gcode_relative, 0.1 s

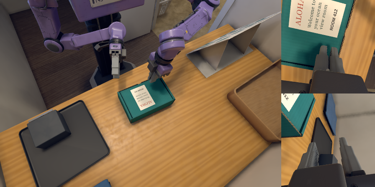R 400 -115 146, 87 -42 -25, 22 -11 97, 40. L 486 22 142, 0 -20 -98, -100 -3 0, 6. Base. Camera 748 -216 713, -35 25 -90, 46 89 7

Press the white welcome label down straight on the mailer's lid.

T2 G91 G1 X2.3 Y24.7 Z5.7 A-0.1 B0.1 C1.1 S40.0
